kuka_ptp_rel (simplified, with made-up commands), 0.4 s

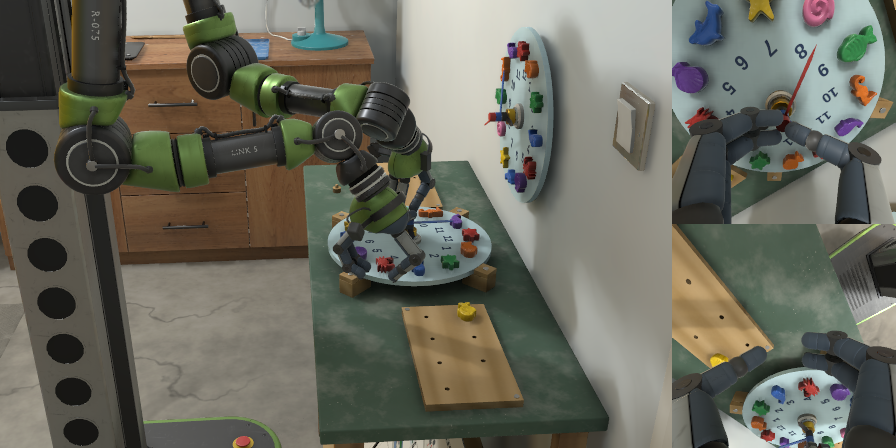R joints -8 -17 112 -26 -63 -138, 412 -219 87, 1 0 -100, -88 48 -1, 34, tips 0 -26 130, 12 25 131, -12 25 131. L joints -39 11 81 -44 -87 -97, 497 -1 88, 5 5 -100, 71 70 7, 2, tips 0 10 128, 12 -9 131, -12 -9 131. Torso joints 746. Base. Camera 277 -1315 728, 6 89 -44, 100 -7 -1

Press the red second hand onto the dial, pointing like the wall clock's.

R: PTP_REL {A1 0.10, A2 0.16, A3 -0.12, A4 0.10, A5 -0.04, A6 -0.14}
R: GRIP(34.1)
L: PTP_REL {A1 -0.01, A2 0.27, A3 -2.42, A4 -0.10, A5 1.50, A6 1.47}
L: GRIP(0.0)
